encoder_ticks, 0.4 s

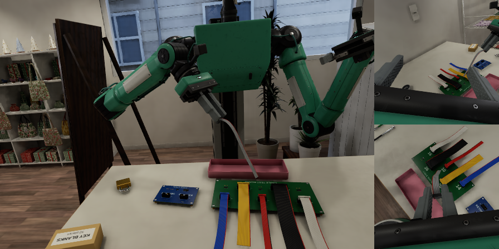R joints 54 42 -45 113 -113 74 6, 623 -133 196, 44 51 -74, 76 -65 0, 16. L joints 25 10 15 129 65 -81 137, 570 216 323, 70 -71 -7, -68 -63 -37, 110. Torso joints 617. Camera 1208 -198 363, -95 -3 -30, 0 100 -9
2667,2527,1538,3338,759,2892,2122,16,2336,2165,2220,3514,2789,1124,3609,110,617

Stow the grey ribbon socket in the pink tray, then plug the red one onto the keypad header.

2682,2507,1531,3307,897,2906,1931,0,2336,2165,2220,3514,2789,1124,3609,110,617
